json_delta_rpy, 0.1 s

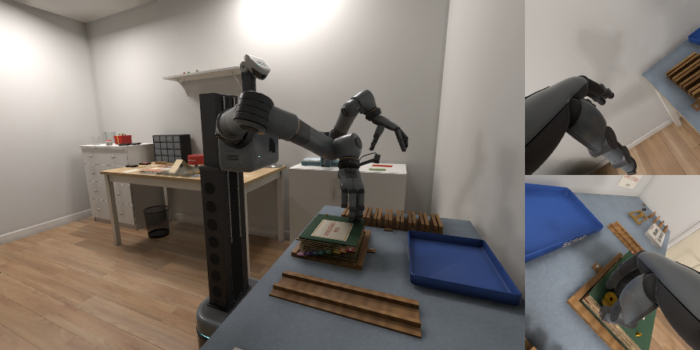R 538 -242 73, -1 0 -100, 24 -97 0, 30, tips 17 24 124, 26 70 125, 6 70 125, -13 40 66. L 599 155 232, 0 0 -100, -100 0 0, 96, tips 17 13 122, 29 -106 123, 6 -107 125, -18 -107 121. Base. Camera 655 -1052 348, -46 87 -19, 89 46 -3

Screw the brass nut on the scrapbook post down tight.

{"right": {"position": {"x": -0.6, "y": -0.1, "z": -0.5}, "rotation": {"roll": 0.0, "pitch": 0.0, "yaw": 11.5}}}
